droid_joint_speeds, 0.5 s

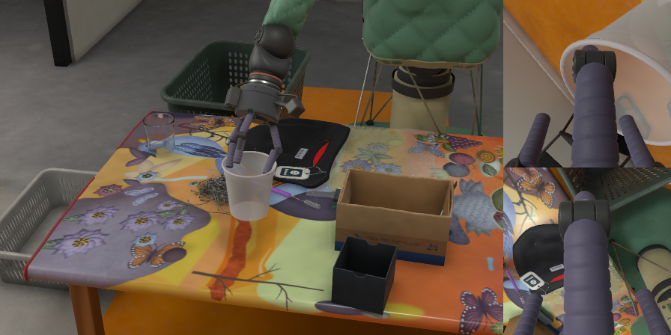R joints -28 40 28 82 -26 43 49, 488 84 364, 0 0 -100, 0 -100 0, 102. L joints 61 36 32 65 -125 23 44, 338 817 247, 11 67 -73, -12 -72 -68, 79. Torso joints 60. Camera 89 1909 911, 18 -84 -51, -98 -20 -2

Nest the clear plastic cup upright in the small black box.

[0.00, 0.00, 0.00, 0.00, 0.00, 0.00, 0.00, 0.00, 0.31, -0.20, 0.19, 0.04, -0.14, -0.03, 0.25, 0.22, 0.000]
